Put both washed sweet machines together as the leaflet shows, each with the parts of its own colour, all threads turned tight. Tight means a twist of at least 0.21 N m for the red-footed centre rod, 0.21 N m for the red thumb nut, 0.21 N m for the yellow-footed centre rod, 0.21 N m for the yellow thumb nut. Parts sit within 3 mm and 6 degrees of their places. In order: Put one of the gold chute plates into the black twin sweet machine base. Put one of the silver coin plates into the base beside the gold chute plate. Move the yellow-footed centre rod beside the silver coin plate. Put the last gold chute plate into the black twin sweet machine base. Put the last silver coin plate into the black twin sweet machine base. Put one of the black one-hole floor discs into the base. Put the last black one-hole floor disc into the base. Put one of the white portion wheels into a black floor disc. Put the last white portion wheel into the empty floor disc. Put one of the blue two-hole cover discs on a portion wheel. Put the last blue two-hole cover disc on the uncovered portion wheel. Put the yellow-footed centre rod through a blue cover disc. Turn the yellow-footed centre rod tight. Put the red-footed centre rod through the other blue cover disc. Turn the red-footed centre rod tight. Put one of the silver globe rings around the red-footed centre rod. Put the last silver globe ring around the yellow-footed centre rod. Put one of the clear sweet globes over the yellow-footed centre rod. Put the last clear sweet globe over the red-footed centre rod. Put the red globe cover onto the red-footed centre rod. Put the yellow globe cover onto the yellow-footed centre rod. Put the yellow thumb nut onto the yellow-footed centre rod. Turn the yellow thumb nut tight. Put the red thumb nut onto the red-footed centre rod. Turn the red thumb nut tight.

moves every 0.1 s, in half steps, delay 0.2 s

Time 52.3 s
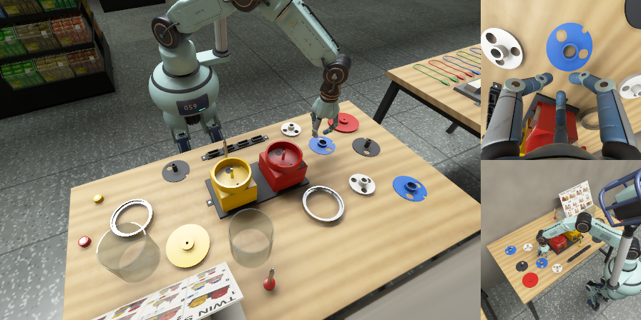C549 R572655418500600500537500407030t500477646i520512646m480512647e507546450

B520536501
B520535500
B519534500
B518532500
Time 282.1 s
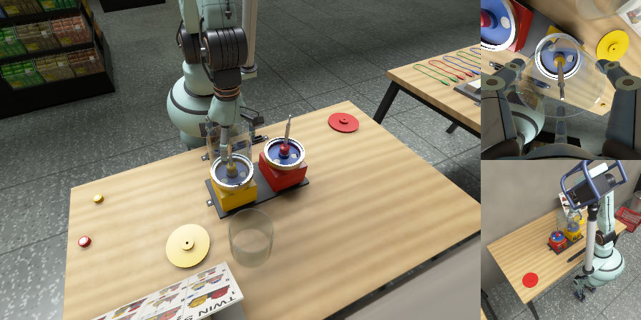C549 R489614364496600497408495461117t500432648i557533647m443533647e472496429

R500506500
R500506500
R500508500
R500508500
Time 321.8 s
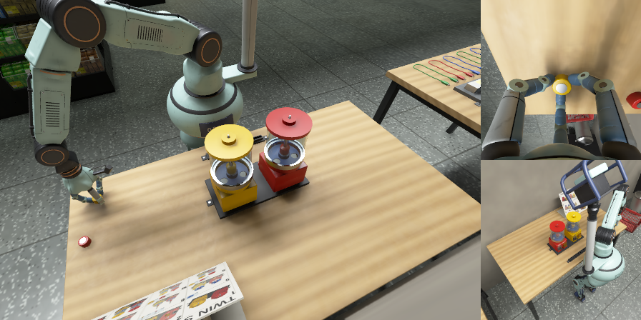C549 R367675359500600500488500401024t500481646i518511646m482510646e408543391

R546458499500466500500
R565446500500450500500
R578438503500440500500i478485487m523488487
R584436503502434499500
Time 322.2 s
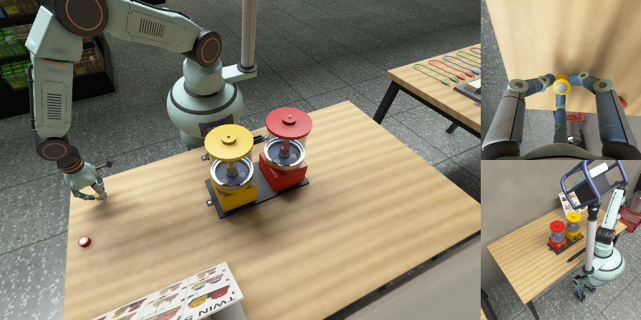C549 R373669359500600499503499400024t500481646i518511646m482510646e413536393

R586434502502432499500
R588434502502432499500
R588434502502432499500
R588434502501430498500
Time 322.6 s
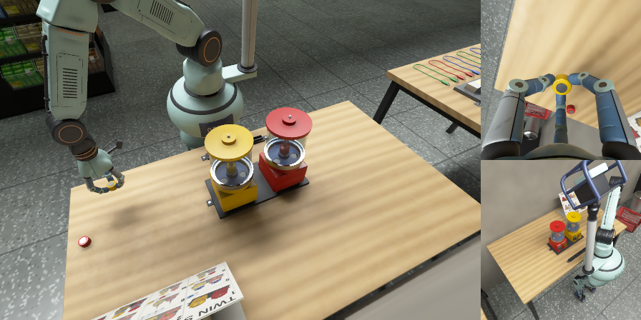C549 R391655360499600499550500413024t500481646i518511646m482510646e427522396

R588434502499432498500
R588436502499432498500
R588436502502432499500
R590434503502430499500
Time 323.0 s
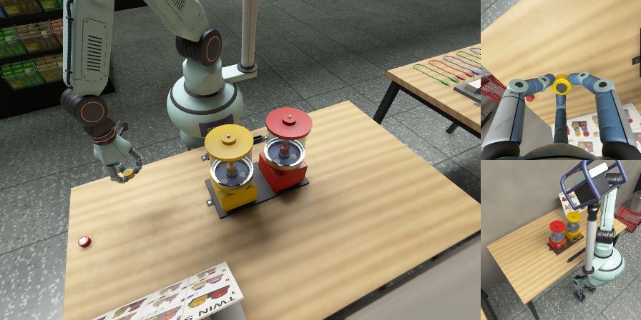C549 R408642360499600500583500445024t500481646i519511646m483510646e443509404

R590434503501430498500
R588436502501432498500
R588436502501432498500
R590436503501430498500
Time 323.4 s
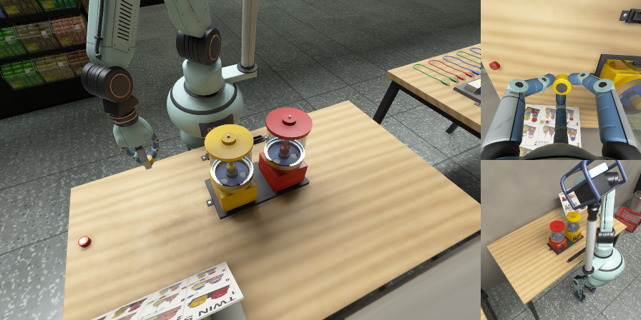C549 R430626361499600499600501501024t500481646i519511646m483510646e456501416

R592436503502428499500i478484486m523488487
R592438503500428500500
R592440503501428498500
R594442502501428498500
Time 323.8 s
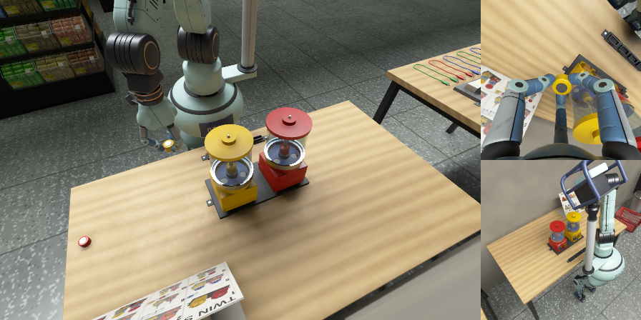C549 R450612362499600500586501551024t500481646i519511646m483510646e465496429

R594448502501426498500
R596454501501424498500
R594468502501428498500i477486486m521488488
R580492502501440498500
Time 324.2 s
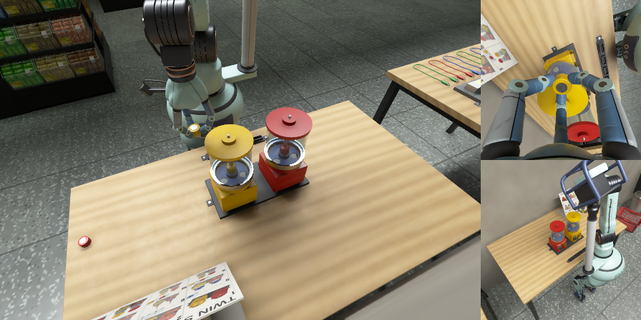C549 R470599363499600499545501589024t500481646i519510646m483510645e468493439

R561512501501454498500
R533522499501474498500
R512522499
R504514499499498498500
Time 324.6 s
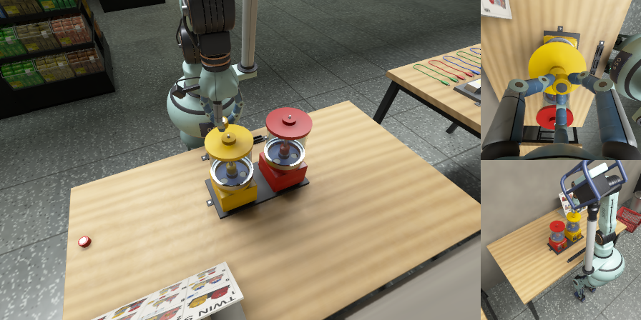C549 R487597364499600500501500600024t500481646i519510646m483510646e469494439

R502506499
hold
hold
hold
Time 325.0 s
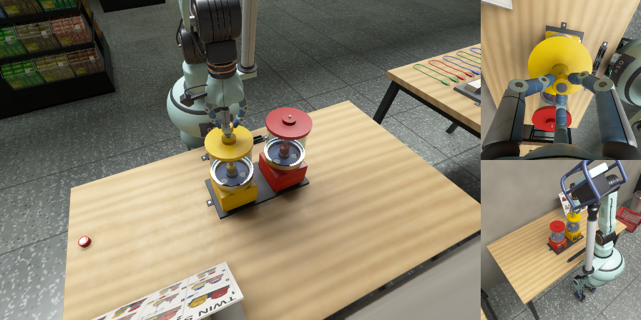C549 R489600364500600500496500600024t500481646i519510646m483510646e469494437

R499510498492500500500
R499518498485500500500
R499514498487500499500
R501508498492500500500
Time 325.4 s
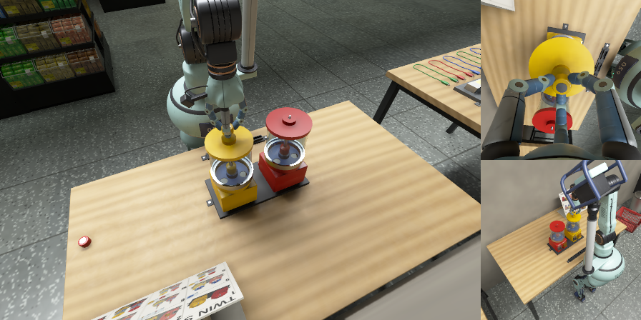C549 R489601364500600496496504600024t500481646i519510646m483510646e469494437

R501506498
R500506500
R498508501
R500506500
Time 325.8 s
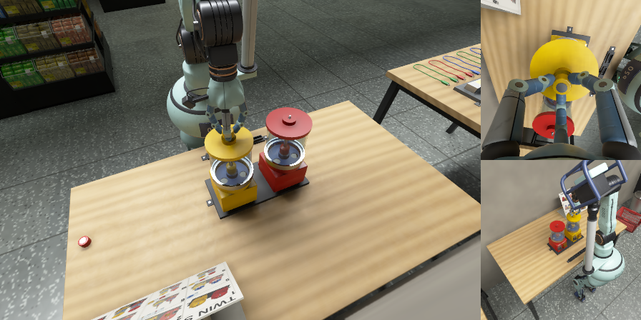C549 R489603363500600491496509600024t500481646i519510646m483510646e469494439

R500504500
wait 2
Rt500510496i487492494m511493495
Rt500501500i499500500m501500500
Rt500498500i502501500m498501500
Rt500496500i503502500m497502500
Rt500490500i507504500m493504500
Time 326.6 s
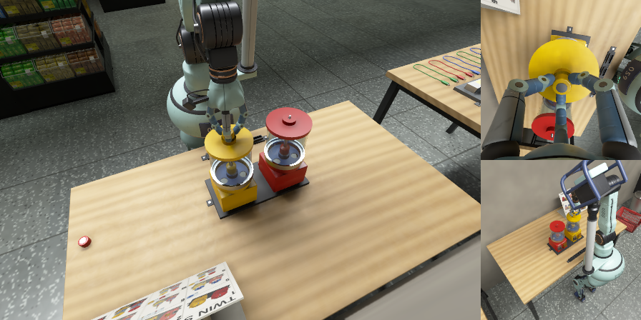C549 R489604363500600491496509599026t500480647i519511646m482511646e469494438

Rt500490499i507504500m492504500
Rt500494499i504502500m495503500
Rt500499500
R500500500502500499500t500503499i497498499m503498499
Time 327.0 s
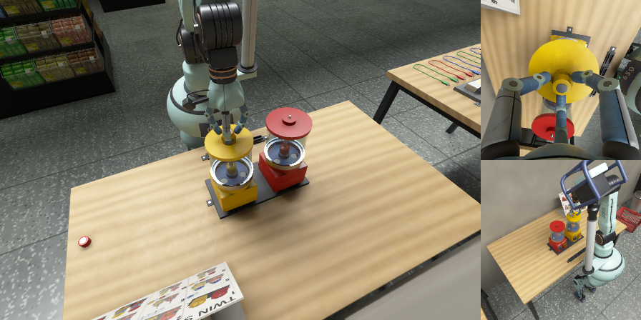C549 R489605363500600491496509600041t500471647i525514646m476514646e469494438

R500498500508502498500t500510497i488493496m512493496
R500498500510502499500t500503499i496498499m504498499
R500498500510500499500t500511496i486492494m514492494
R500498500508500500500t500499501i498500500m501499500
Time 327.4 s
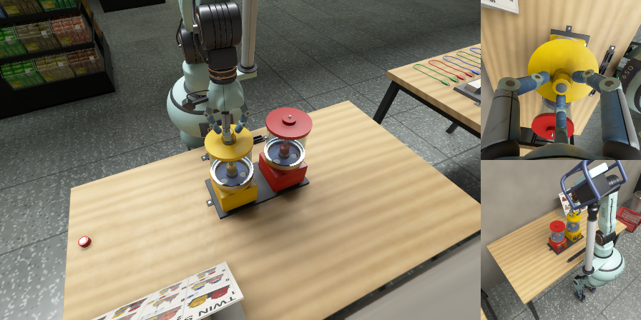C549 R489604363500600493497507600037t500473645i523513645m478513645e469494437

Rt500506498i489494496m510494496
Rt500494503i505504503m494504503
Rt500494503m493504503
Rt500505499i490495497m509495497
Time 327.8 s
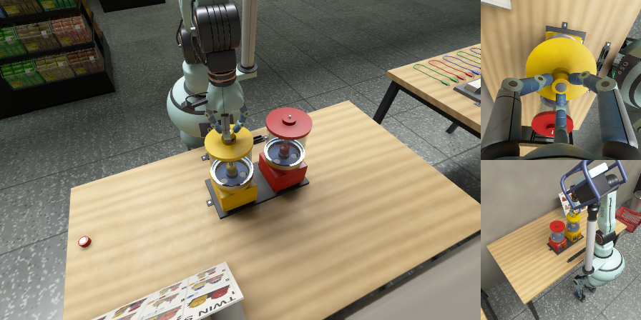C549 R489604363500600499497501600029t500477644i520511644m481511644e470494435

Rt500521491i474485485m526485485
Rt500530484i465479474m536479474
Rt500524487i470483478m530483478
Rt500517492i476487485m523487486
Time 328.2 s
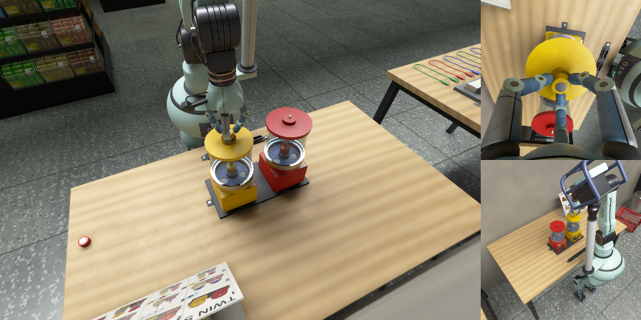C549 R489604364500600499497501600026t500478645i518510645m482510645e470494435

R499500498
Ri475486484m524487485
R500500500t500518491i474486483m525486484
Rt500521489i471484480m528484481
Rt500522488i469483478m529483479
Rm530483478
R498500501502514499500t500523487i468482476m531483477
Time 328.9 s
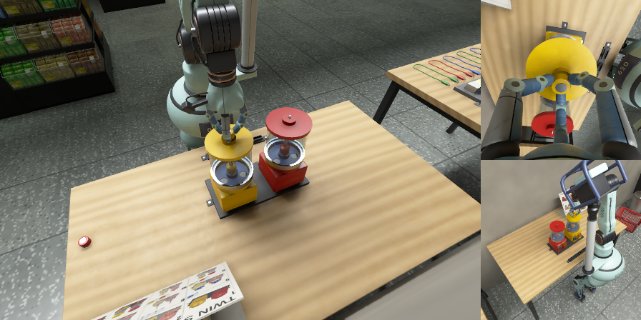C549 R489604363500600499497501600025t500479645i518510645m483510645e470494435

R498500499502540499500
R498500499500572500500
R498500501500598500500i468481475m532482476
R498500501502612499500
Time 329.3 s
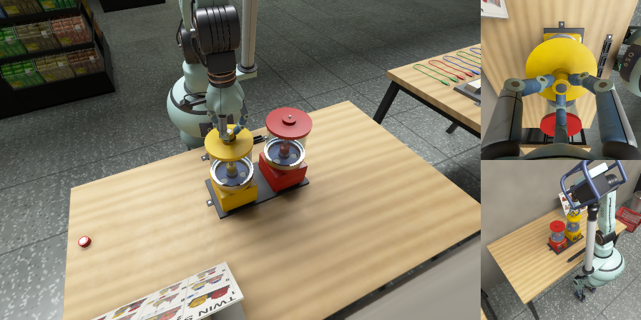C549 R489605363501600499511501599024t500480644i518511645m483510645e470495434

R498500501502616499500
R498500501502620499500
R500500500502618499500
R500500500502618499500
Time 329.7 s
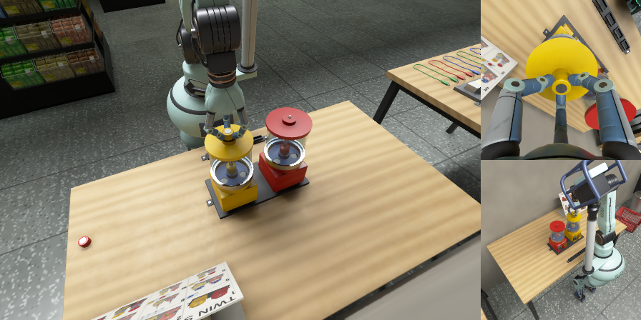C549 R489605363500600499585501552024t500480644i517511645m483510645e470495434

R500500500499616498500
R500500500499618498500
R500500500501618498500
R500500500502618499500
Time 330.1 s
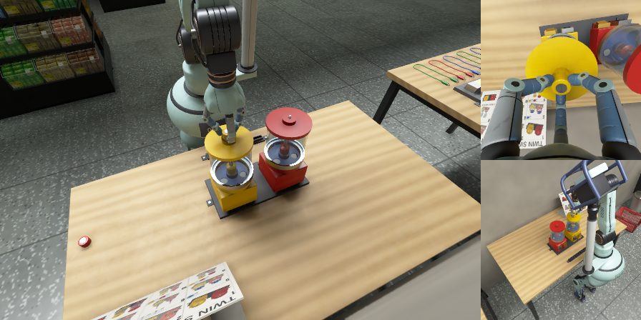C549 R489605363500600499594500466024t500480644i518511645m483510644e470495434

R500500500500616500500
R500500500500616500500
R500500500499616498500
R500500500499618498500
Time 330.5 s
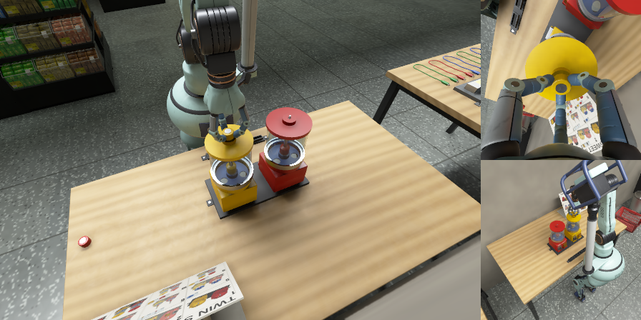C549 R489605363500600500533500406024t500480644i518511645m483509644e470495434

R500498500500618500500m532484476
R501500498500618500500
R501500498500618500500
R499498498500616500500
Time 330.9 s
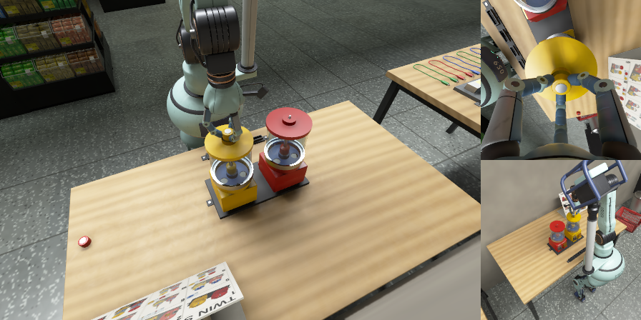C549 R489605364500600500447500415024t500480644i518510645m483510644e470495434

R499498498500618500500
R499500498500618500500
R499500498501618502500
R499498498501616502500
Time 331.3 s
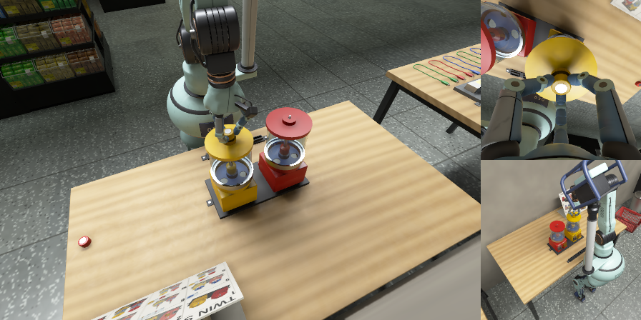C549 R489605364501600500401501488024t500480644i518510645m483510644e470495434

R499498498500616500500
R498500499500606500500t500512495i482490490m518491490
R498500499501586502500t500499500i499500500m501500500
R498500499501554502500i501500500m499500500
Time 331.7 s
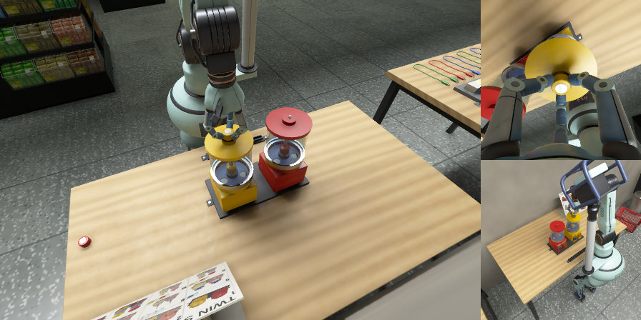C549 R489605364501600499427501569024t500480644i518510645m483510644e470495434

R498500499500524500500m501500500
hold
hold
R500500500500496500500t500494500i506504500m495503499
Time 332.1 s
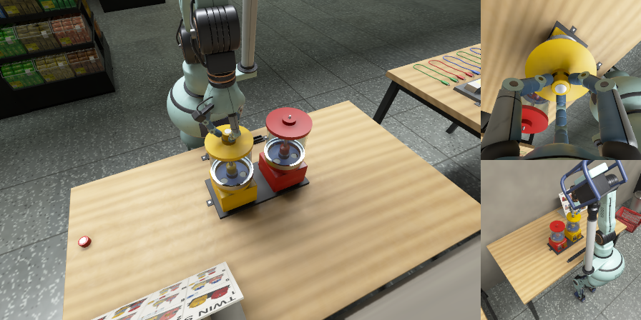C549 R489605363500600499455501589029t500478644i519511645m481512646e470495434

R500500500500490500500t500490501i509505501m492504500
R500500500500468500500t500489502i508505501m490505500
R500500500500442500500t500495502m494503501
R500498500500416500500i502501501m498501501
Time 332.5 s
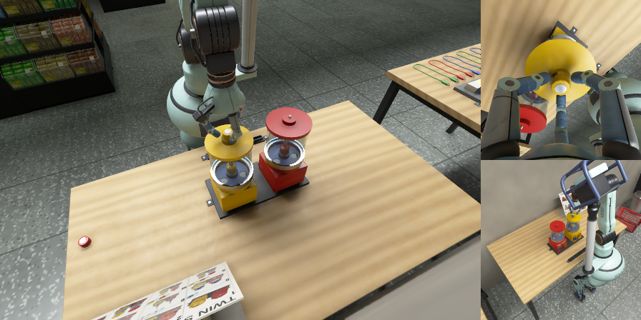C549 R489605363500600499449501586042t500471645i525514646m476514645e470495434

R500496500500394500500
R500496500498386501500
R500498500498384501500
R500500500500384500500
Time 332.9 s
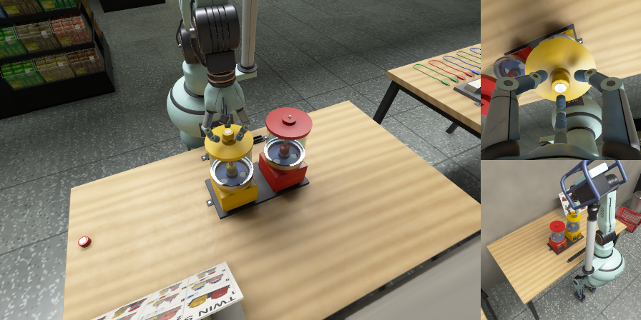C549 R489604363501600499406501534049t500467646i528516647m472516646e470495434

R500500500500384500500
R500500500500384500500
R500500500500382500500
R500500500498384501500
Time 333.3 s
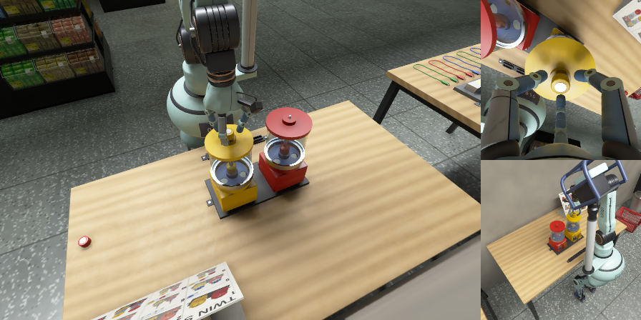C549 R489604363501600499409500459049t500467646i528516647m472516646e470494434

R500500500498382501500
R500500500500382500500
R500500500500384500500
R500500500500384500500
